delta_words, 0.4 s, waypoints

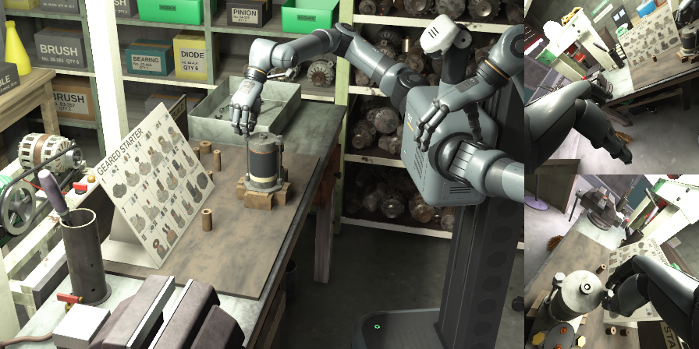R -46 819 1700, -3 100 -3, -54 -4 -84, 18, tips 17 29 124, 25 64 125, 6 64 125, -13 40 66. L 370 598 1198, 0 100 -1, 100 0 8, 96, tips 17 13 122, 29 -106 123, 6 -107 125, -18 -107 121. Base. Camera 1848, 0 49 87, 100 1 0

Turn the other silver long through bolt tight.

R left 2 away 1 ccw 46 tipright 1 close 1t500500500i500499500m500500500r500500500 L right 0 B500500500
